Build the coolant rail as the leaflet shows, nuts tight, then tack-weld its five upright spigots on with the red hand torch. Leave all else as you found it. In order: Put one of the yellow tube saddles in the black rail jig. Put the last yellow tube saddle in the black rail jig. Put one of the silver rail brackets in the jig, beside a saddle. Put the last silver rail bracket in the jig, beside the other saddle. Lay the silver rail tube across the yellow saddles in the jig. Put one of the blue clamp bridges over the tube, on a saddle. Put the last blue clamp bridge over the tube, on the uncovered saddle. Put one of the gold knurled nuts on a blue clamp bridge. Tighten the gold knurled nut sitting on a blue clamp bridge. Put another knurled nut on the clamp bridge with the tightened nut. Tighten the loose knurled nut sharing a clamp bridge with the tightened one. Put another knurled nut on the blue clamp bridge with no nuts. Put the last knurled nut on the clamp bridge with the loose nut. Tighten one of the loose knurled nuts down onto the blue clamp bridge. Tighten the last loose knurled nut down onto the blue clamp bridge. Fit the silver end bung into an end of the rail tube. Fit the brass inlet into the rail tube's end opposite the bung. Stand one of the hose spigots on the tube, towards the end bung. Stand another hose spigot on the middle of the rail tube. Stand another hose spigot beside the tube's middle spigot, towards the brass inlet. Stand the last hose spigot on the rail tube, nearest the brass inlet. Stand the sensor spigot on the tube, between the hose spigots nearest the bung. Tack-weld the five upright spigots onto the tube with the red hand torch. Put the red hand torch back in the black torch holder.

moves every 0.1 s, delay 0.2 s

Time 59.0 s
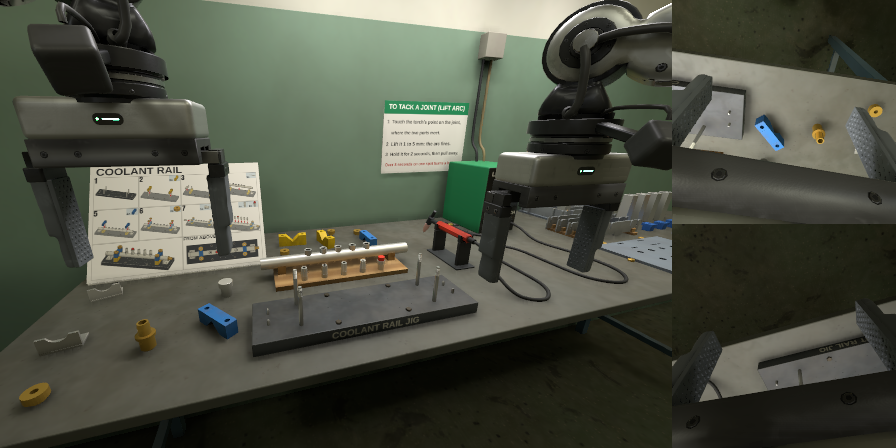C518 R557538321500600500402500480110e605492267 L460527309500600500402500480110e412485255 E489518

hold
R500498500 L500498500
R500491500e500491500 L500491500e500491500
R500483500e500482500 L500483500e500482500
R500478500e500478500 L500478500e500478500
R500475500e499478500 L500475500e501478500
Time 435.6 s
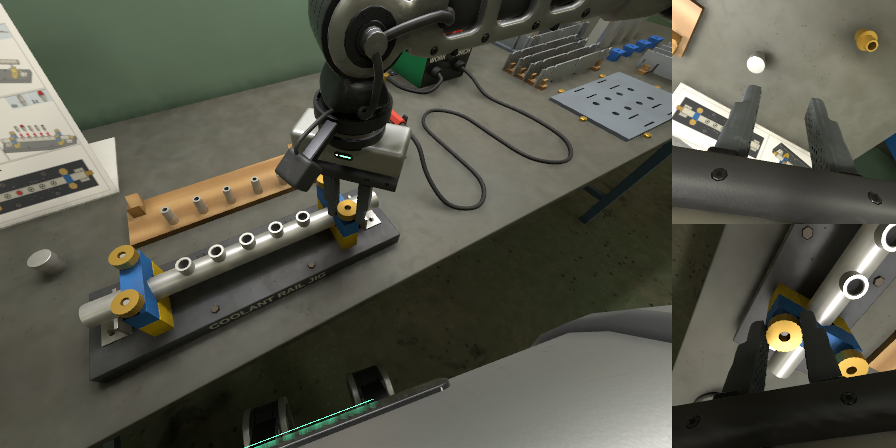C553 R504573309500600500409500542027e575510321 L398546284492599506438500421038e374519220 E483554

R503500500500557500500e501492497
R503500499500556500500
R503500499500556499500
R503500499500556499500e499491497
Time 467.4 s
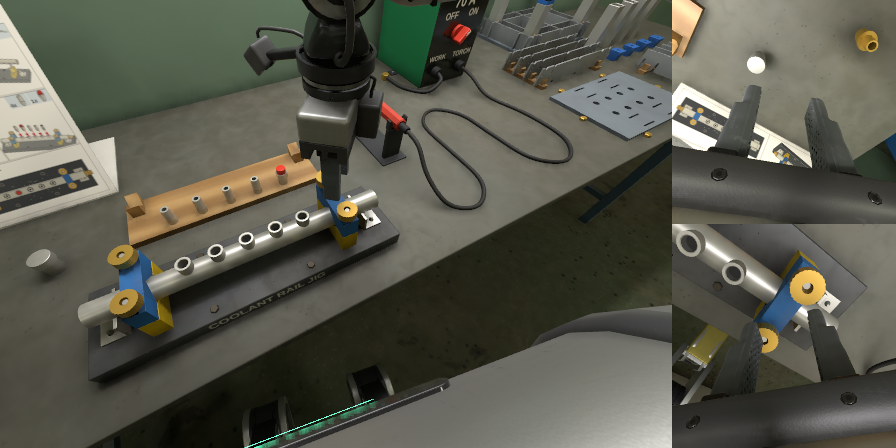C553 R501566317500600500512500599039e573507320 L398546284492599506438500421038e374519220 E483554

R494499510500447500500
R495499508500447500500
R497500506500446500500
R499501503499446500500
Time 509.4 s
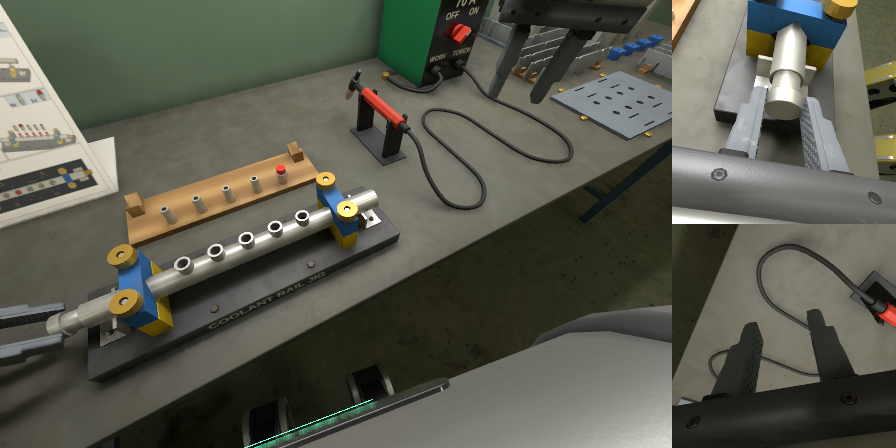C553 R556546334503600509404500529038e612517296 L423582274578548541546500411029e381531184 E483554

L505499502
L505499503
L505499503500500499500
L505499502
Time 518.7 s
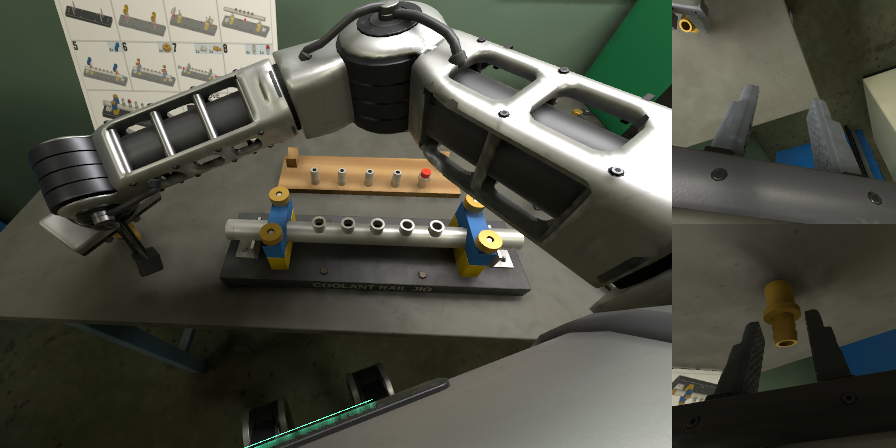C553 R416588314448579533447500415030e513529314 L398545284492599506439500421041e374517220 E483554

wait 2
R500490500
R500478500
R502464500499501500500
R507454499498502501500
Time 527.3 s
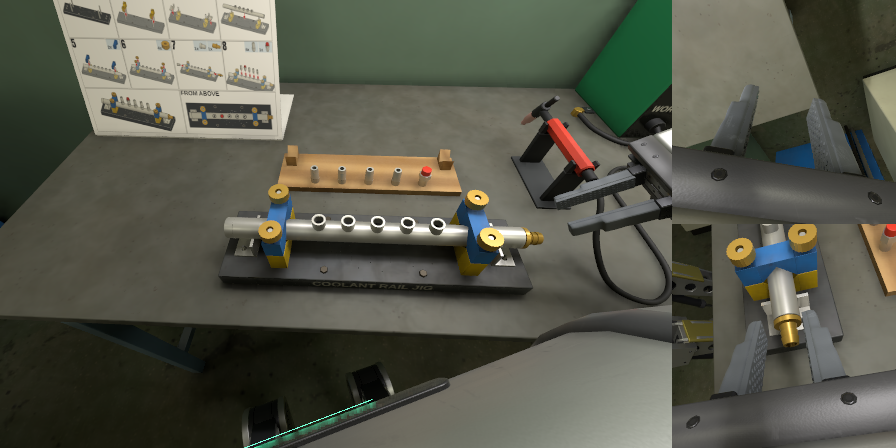C553 R572566305422563503504500600030e625522232 L398544284492599506439500421041e374517220 E483554

R462499533499500478500e505503568
R462504534499500478500
R464503533499500479500
R466502531499501480500
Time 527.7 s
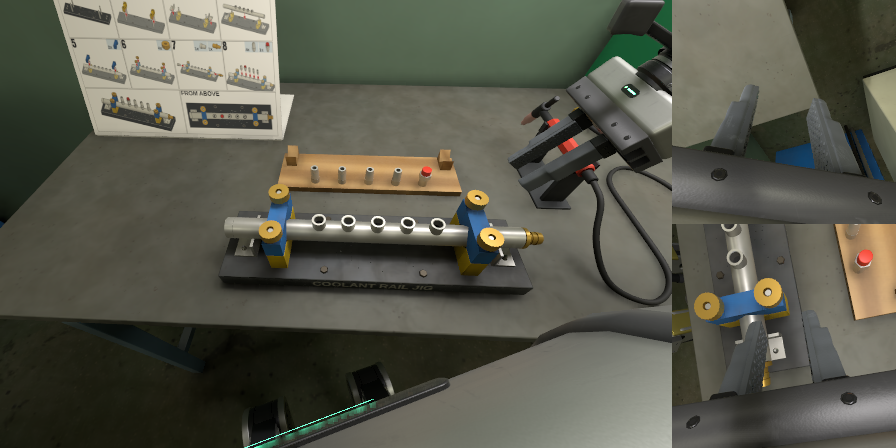C553 R557562318445584501503500600030e627520253 L398544284492599506439499421041e374517220 E483554

R466502530500501480500
R465504531500501480500e452514576
R464511532499500479500e444505567
R469519528500500480500
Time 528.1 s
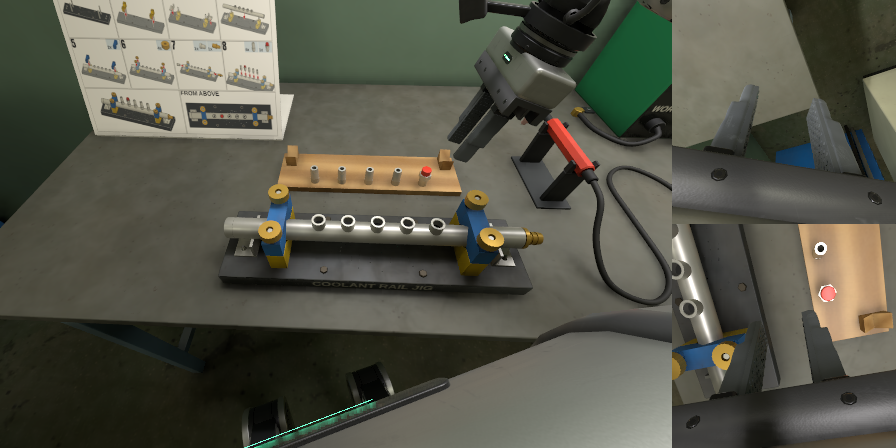C553 R541563332474596501504501600030e617531291 L398544284492599506439499421041e374517220 E483554

R479530519500500487500
R489534510500500493500
R496529503
R499518500
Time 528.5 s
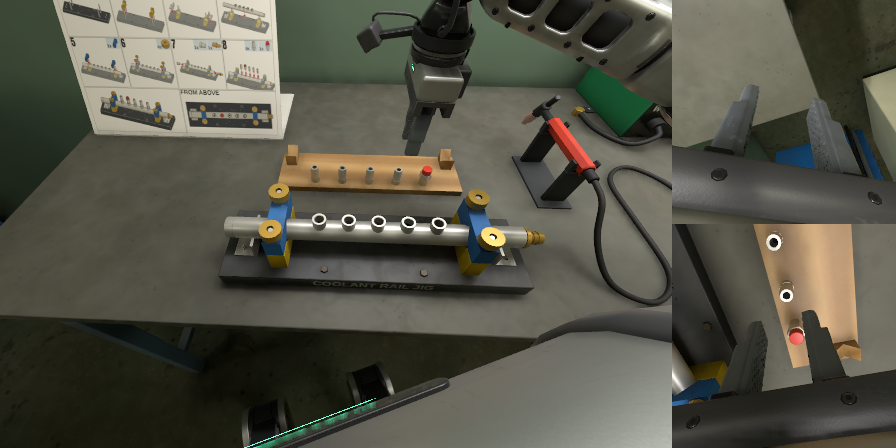C553 R530573342498600500505500600030e595534313 L398544284492599506439500421041e374516220 E483554

R500508500
hold
hold
R500506500e500498499 Le500496499
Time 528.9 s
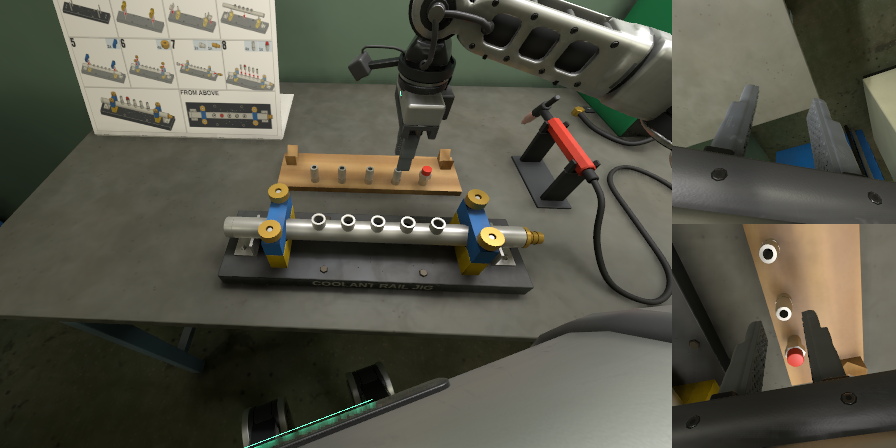C553 R529579343499600500504500600030e594537314 L398544284492599506439500421041e374516220 E483554

R499512500
R500516500
R500519500
R500516500
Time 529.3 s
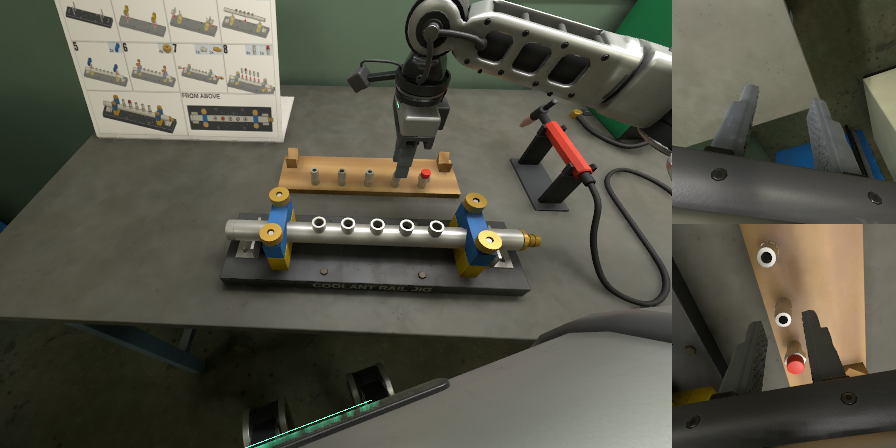C553 R529583343499600500504500600030e594538313 L398545284492599506439500421041e374517220 E483554

R499511500
R500506500
R500502500
hold
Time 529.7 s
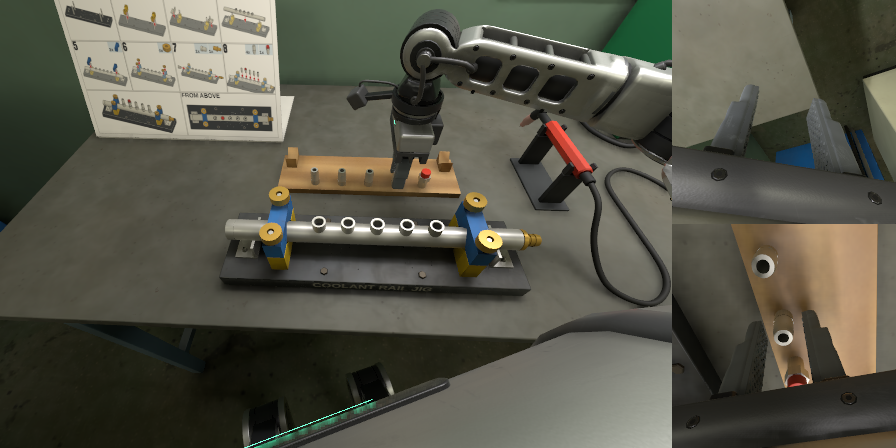C553 R529590343499600500504500600030e594541313 L398545284492599506439500421041e374517220 E483554

R500500500500499500470
hold
hold
hold
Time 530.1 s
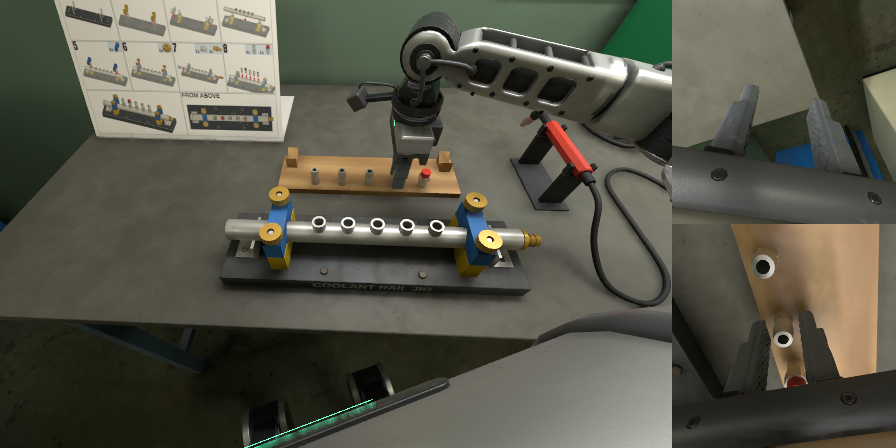C553 R529591343499600500504500600025e594541313 L398545284492599506439500421041e374517220 E483554

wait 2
R500492500
R499483499
R494476493
R487472485
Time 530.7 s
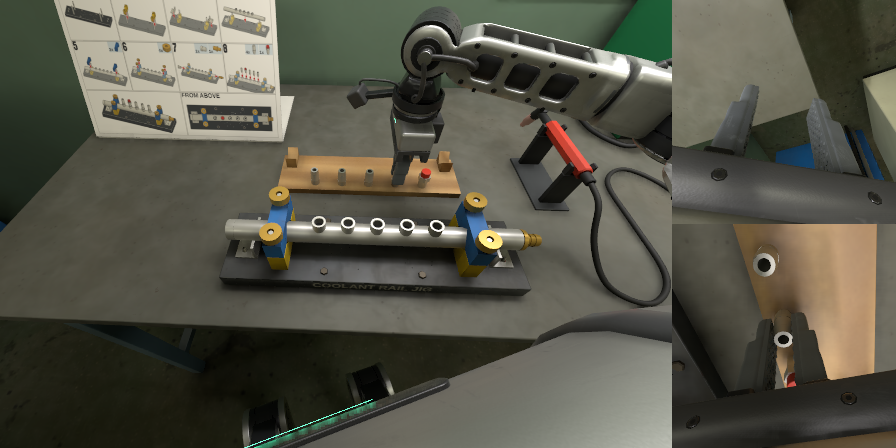C553 R529588343499600500503500600014e594541313 L398545284492599506439500421041e374517220 E483554

R477473475500500499500
R470477467
R467479463e478483514
R467478463e476474514
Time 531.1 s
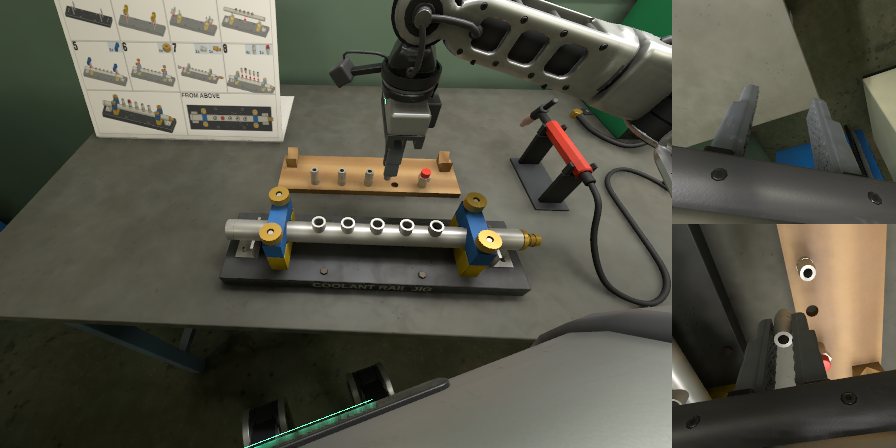C553 R521577334500600500504500600014e591537315 L398545284492599506439499421041e374517220 E483554

R467478463e471475514
R468480463e467479512 Le500499498
R471482467e470478509
R476486472e474480506
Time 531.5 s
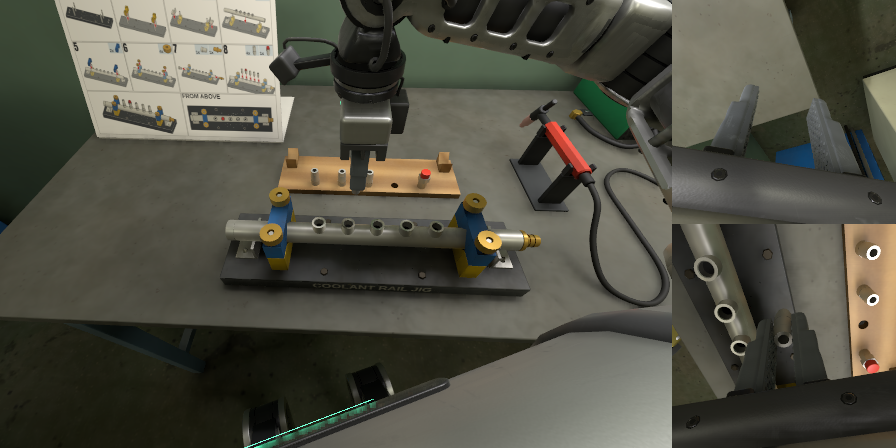C553 R506568318500600500504500600014e579529322 L398546284492599506439499421041e374517220 E483554

R484497482e481489503
R492507492
R497507498
hold
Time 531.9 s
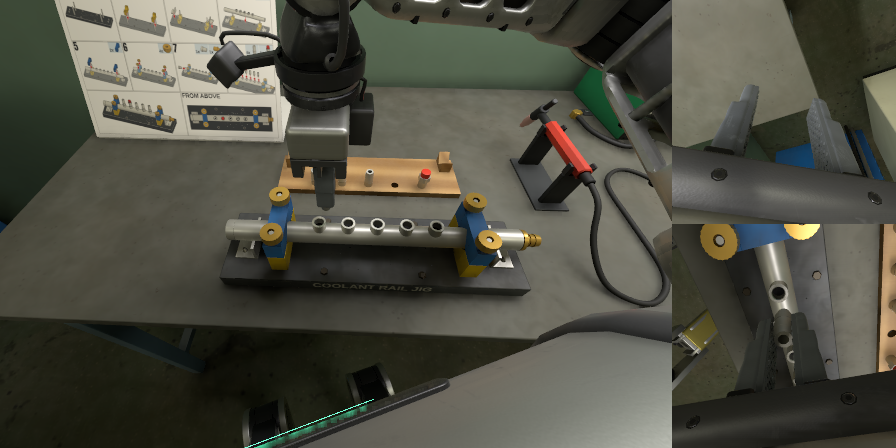C553 R497564307500600500504500600014e567520325 L398545284492599506439499421041e374516220 E483554

hold
R500500500
hold
R499502500
R498504500
R498505500
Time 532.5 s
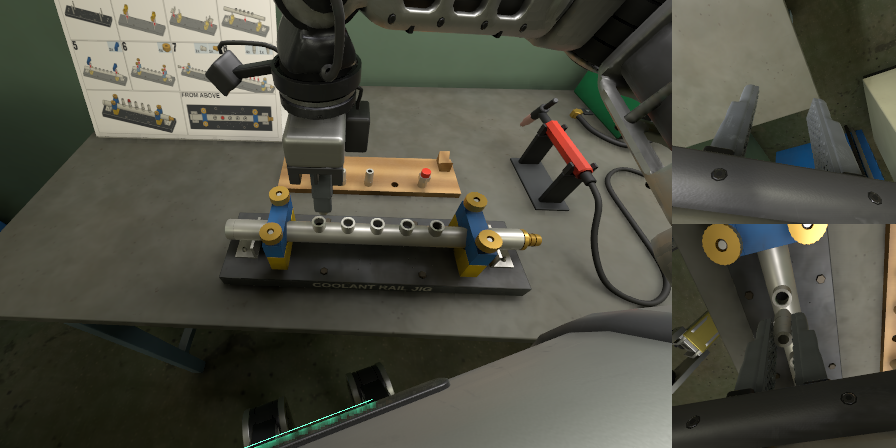C553 R497565307500600500504500600014e566521325 L398545284492599506439500421041e374516220 E483554

R498505500
R497505500
R497505500
R498505500
